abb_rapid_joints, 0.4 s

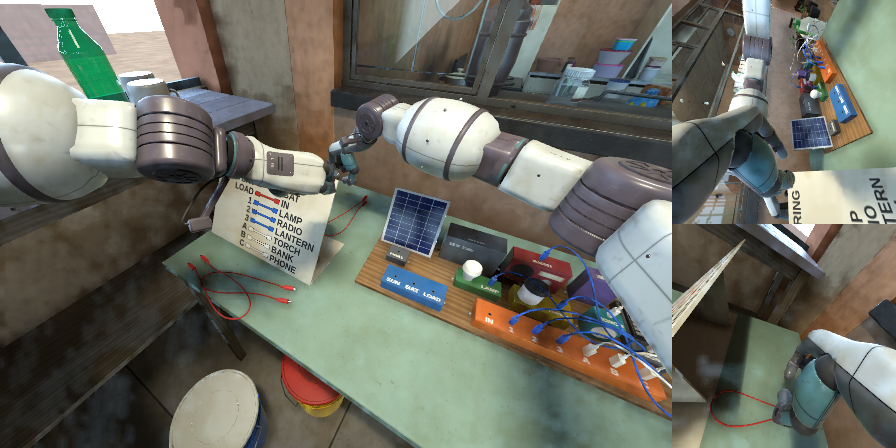R joints 114 19 -84 71 76 -56 12, 912 85 171, 0 -1 -100, 74 67 -1, 9, tips 24 37 133, 26 79 135, 9 54 93. L joints 149 65 -118 135 56 -27 -6, 644 117 307, 73 -5 -69, -5 99 -13, 11, tips 21 -36 153, 23 -81 155, 9 -54 93. Torso joints 406. Base. Camera 230 12 584, 74 10 -66, 14 -99 0
T_ROB_R: MoveAbsJ [113.7,18.8,-83.8,71.3,75.6,-56.5,12.1], vmax, fine, tool0;
T_ROB_R: g_MoveTo 9.2;
T_ROB_R: Set_thumb [24.3,37.0,133.3];
T_ROB_R: Set_index [26.2,79.2,135.0];
T_ROB_R: Set_middle [8.8,54.0,92.7];
T_ROB_L: MoveAbsJ [148.8,65.2,-117.5,135.5,55.8,-27.2,-5.7], vmax, fine, tool0;
T_ROB_L: g_MoveTo 11.0;
T_ROB_L: Set_thumb [21.2,-36.0,153.2];
T_ROB_L: Set_index [23.4,-80.8,154.7];
T_ROB_L: Set_middle [8.9,-54.0,92.6];
Set_torso [405.6];
Set_base [0.0,0.0,0.0];

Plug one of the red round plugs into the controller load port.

T_ROB_R: MoveAbsJ [107.6,15.2,-83.8,63.8,77.9,-50.6,0.0], vmax, fine, tool0;
T_ROB_R: g_MoveTo 9.1;
T_ROB_R: Set_thumb [24.2,37.0,133.2];
T_ROB_R: Set_index [26.1,79.4,135.1];
T_ROB_R: Set_middle [8.8,54.3,92.4];
T_ROB_L: MoveAbsJ [148.6,65.3,-117.6,135.5,55.5,-27.0,-5.6], vmax, fine, tool0;
T_ROB_L: g_MoveTo 11.5;
T_ROB_L: Set_thumb [21.6,-35.8,153.2];
T_ROB_L: Set_index [22.7,-80.5,154.9];
T_ROB_L: Set_middle [8.9,-54.0,92.7];
Set_torso [407.2];
Set_base [-0.1,0.1,0.0];
